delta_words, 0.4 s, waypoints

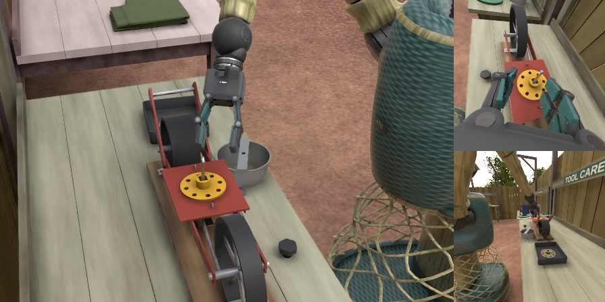R -20 647 1010, -14 67 -73, -99 -1 17, 56. Camera 861, 0 55 83, 100 0 0

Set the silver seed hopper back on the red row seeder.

R right 56 down 61 away 134 ccw 4 open 4
